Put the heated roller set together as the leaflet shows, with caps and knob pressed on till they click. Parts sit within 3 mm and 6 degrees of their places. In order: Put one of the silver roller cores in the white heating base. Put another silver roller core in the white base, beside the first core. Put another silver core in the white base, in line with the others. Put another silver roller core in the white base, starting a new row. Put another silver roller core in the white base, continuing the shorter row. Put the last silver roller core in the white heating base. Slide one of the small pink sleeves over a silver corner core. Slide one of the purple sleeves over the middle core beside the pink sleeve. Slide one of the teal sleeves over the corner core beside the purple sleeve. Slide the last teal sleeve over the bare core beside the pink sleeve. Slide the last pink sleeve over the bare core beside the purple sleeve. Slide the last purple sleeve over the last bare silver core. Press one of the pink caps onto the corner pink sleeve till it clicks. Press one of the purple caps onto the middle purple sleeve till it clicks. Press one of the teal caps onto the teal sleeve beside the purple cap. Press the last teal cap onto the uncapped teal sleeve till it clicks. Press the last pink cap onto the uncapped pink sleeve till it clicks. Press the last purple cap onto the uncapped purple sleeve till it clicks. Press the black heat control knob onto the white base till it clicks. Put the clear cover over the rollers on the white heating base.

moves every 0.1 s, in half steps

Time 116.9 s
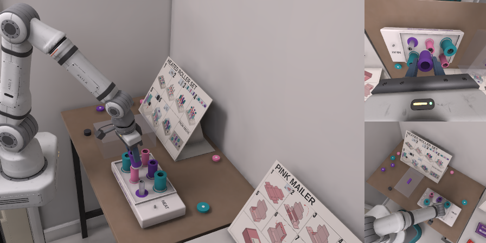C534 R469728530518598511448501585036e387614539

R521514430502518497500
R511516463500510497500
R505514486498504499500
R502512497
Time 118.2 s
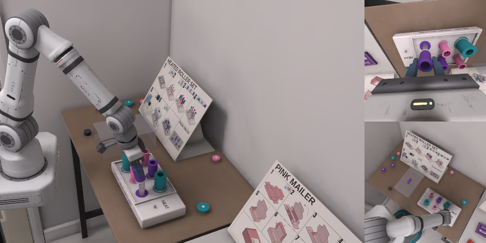C534 R473734520521597510456500590036e393615535

R502514501
R502508501
R503504502
R505502504
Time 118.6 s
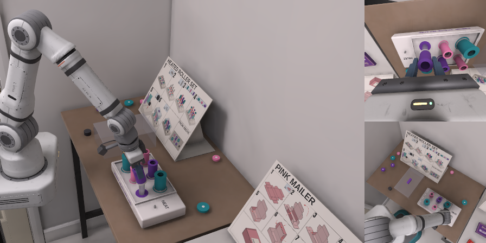C534 R473736521521597510456500590036e395616535

R504502501499502504500
R503504500497502508500
R504508501493500512500
R505510504491500518500
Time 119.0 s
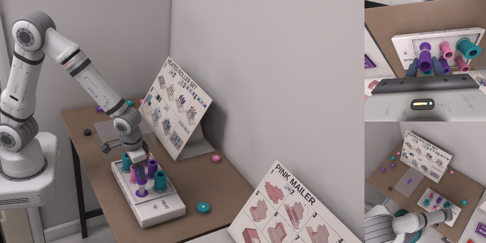C534 R474737521514599506456500590036e398617535

R505518504491500518500
R506524502492500517500
R504532501495500514500
R503540502495500509500
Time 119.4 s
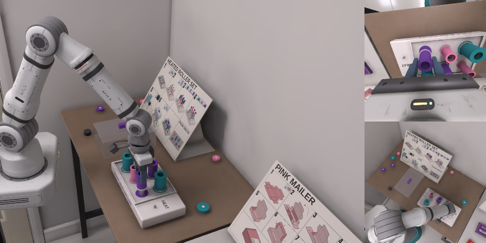C534 R475743521502600501456500590036e407620535

R502538501
R500532500499500502500
R498520499
R500510500
